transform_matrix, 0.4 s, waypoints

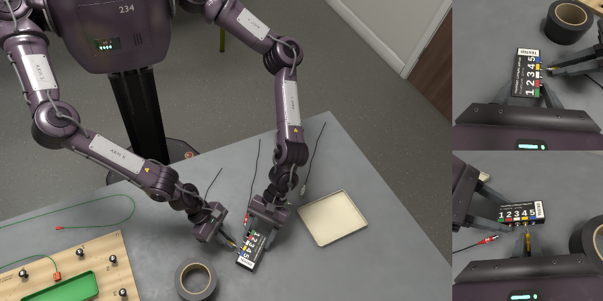R 619 168 22, 51 49 -71, 70 -72 0, 10. L 631 249 17, 45 -46 -77, -72 -70 0, 62. Camera 941 23 1013, -53 19 -83, 30 95 3
right matrix: 0.506 0.698 0.506 0.619 0.495 -0.716 0.493 0.168 0.706 0.001 -0.708 0.022; gripper: 0.010
left matrix: 0.536 -0.717 0.445 0.631 -0.551 -0.697 -0.459 0.249 0.640 0.001 -0.769 0.017; gripper: 0.062

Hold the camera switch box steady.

right matrix: 0.506 0.699 0.506 0.622 0.495 -0.715 0.493 0.176 0.706 0.001 -0.708 0.022; gripper: 0.000
left matrix: 0.535 -0.717 0.446 0.631 -0.552 -0.697 -0.458 0.249 0.639 -0.001 -0.769 0.017; gripper: 0.052
